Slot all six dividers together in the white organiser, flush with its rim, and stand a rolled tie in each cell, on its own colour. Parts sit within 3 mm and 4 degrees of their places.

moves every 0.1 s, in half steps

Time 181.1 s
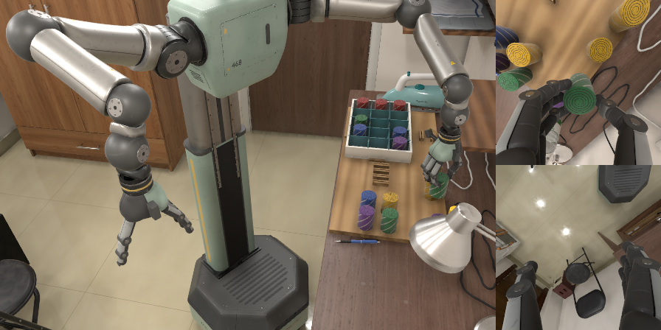C538 R440669415500600500577500564126t500425645i523574647m500574647r477574647e390576468 L635733527501600500597499525044t500533645i523481647m500471647r477482647e616621589

L502480609500504502500
L502494611500504500500
L502498609500504500500
L500498609500506502500
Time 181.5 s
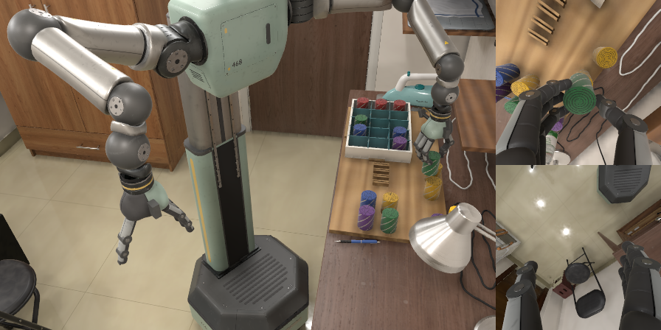C538 R440669416500600500577500564126t500425645i523574647m500574647r477574647e391576468 L636730551501600499598500522044t500533645i523481647m500471647r477482647e617619612

L500498609500506500500
L500500611502504500500e480492588
L500500613502504500500
L502498611500504500500
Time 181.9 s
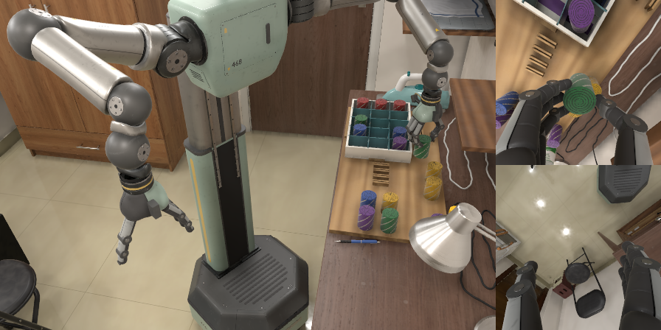C538 R440669416500600500577500564126t500425645i523574647m500574647r477574647e391576468 L636730574500600500598500518044t500533645i523481647m500471647r477482647e612618633

L500500611500504502500
L500500611500504500500
L500498611502506500500
L500498611502506500500
